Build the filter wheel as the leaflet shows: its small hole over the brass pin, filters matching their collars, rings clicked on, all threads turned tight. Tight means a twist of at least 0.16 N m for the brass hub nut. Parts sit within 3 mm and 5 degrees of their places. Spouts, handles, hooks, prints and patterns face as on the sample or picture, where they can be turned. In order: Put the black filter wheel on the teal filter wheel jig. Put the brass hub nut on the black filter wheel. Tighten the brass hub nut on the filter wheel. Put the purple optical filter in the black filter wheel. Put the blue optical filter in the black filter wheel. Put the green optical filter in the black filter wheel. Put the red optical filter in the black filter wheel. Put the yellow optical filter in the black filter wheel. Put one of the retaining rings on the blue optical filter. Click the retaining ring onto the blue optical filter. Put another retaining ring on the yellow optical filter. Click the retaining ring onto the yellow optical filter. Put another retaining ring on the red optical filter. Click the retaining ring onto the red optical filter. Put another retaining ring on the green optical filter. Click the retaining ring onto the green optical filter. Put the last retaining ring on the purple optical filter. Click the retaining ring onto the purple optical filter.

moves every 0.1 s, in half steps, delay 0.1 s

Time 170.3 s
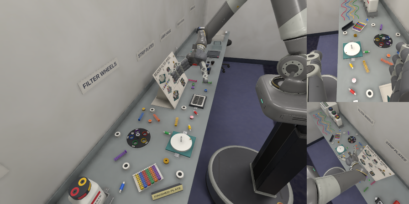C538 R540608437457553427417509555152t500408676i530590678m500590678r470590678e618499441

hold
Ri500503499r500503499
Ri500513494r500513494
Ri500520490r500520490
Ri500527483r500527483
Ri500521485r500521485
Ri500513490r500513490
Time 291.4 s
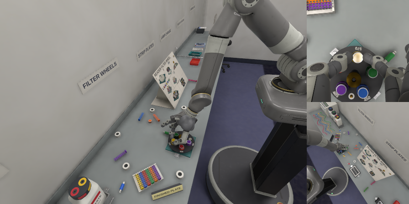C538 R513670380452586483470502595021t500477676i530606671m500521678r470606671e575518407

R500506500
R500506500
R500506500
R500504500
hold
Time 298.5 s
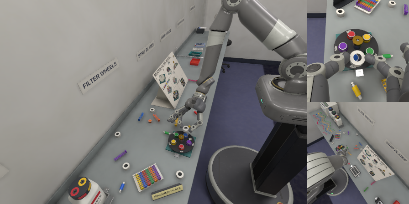C538 R531665393456565438416495554031t500471675i530599674m500525678r470600674e585525448

hold
Ri500501499r500501499
Ri500501499
hold
R500508500501500502500
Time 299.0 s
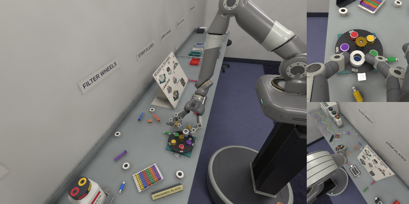C538 R531666392457565438416495554031t500471675i530602673m500525678r470602673e585526448

R499516498
R499516498
R498514501
R501512502
R501512502
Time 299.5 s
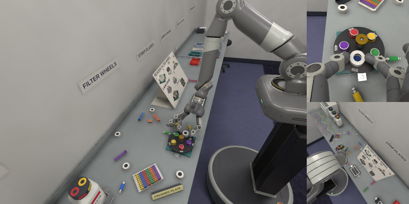C538 R531670391456565438416494554031t500471675i530602672m500525678r470602672e582530450

R500510500
R500508500
R500506500
R500506500
hold
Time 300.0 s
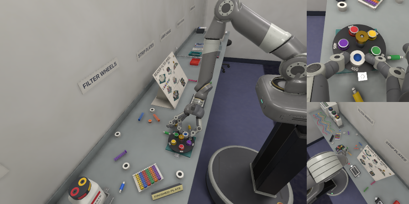C538 R531672392456565438416494554030t500471675i530602672m500525678r470602672e581532450

Rm500492498
Rt500504499i500498501m500490497r500498501
Rt500505499i500496502m500489497r500496502
Rt500504499m500491497r500497502
Rt500501500i500501500m500497499r500501500
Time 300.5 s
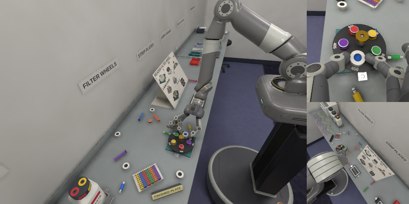C538 R531672392456565438416495554030t500472675i530599674m500525678r470599674e581532450

R500498500t500499500i500503499m500501500r500503499
Rt500497500m500502500
R500496500t500496500i500501499m500503500r500501499
R502486499t500496500m500504500
R502478499t500503501i500523484m500495500r500523484
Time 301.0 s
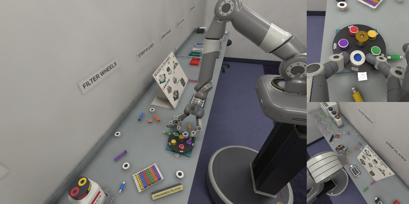C538 R531671392456565438416494554037t500468675i530602673m500529678r470601673e582530450

R500480500t500510501m500487500
R498486501t500511501
Rt500512500m500494500
R500496500t500506500m500495500
Rt500505500
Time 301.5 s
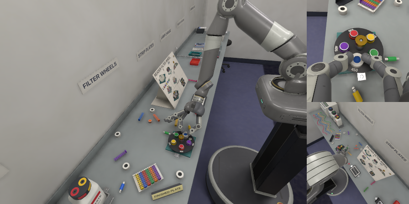C538 R531667392456565438416494554013t500481676i530624657m500517678r470624657e584527449

Rt500505498i500498501m500490497r500499501
Rt500502500i500500499m500499500r500500499
Ri500501499m500501500
Rr500501499
R500502500
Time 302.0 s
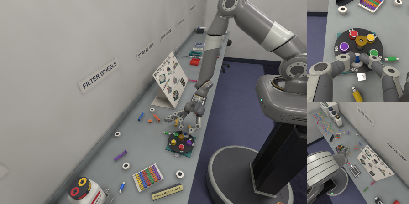C538 R531667392456565438416494554006t500483676i530625656m500513678r470624657e584527449

Re495502496
R500504500
R500504500
R500506500
R500510500
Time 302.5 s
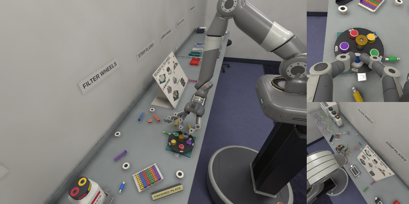C538 R531668392456565438416494554007t500483676i530625657m500514678r470625657e583528449

R500514500
R501520502
R501528502
R501534502501500497500m500500501
R499536503t500501500m500501501
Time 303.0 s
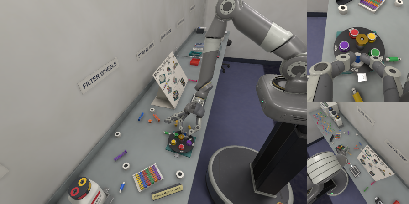C538 R531670391456563437415493553007t500484675i530625657m500514677r470625657e582531450

R499536503t500504499i500497503m500494499r500497502
Rt500509497i500493506m500487496r500493506
R499536503t500514495i500493506m500479492r500492506
Rt500517493i500492506m500475489r500492506
R499532503t500517492i500492506m500474488r500492506
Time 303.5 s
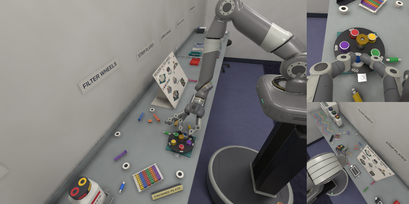C538 R532670391456563436415494552000t500487674i530617663m500507674r470616663e582531451

R494512506t500514494i500492506m500482492r500492505
R492488505505504497500t500494503i500510492m500507504r500510493
R488462481506506499500t500494503r500513490
R481444448508506497500t500491502m500512504
R478458417510508494500t500485501m500517502r500503497e494446419
